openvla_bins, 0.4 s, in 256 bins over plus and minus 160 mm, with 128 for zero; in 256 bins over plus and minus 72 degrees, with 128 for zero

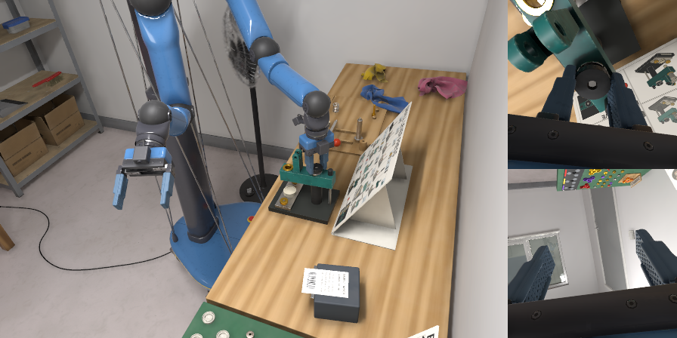R -242 71 843, -2 89 -45, 99 -4 -11, 94. L 197 -7 1233, 10 78 61, 91 -32 26, 38. Base. Camera 1717, -10 -78 -61

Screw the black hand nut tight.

128 128 128 128 128 128 255 128 129 128 136 194 180 77 128 128 128
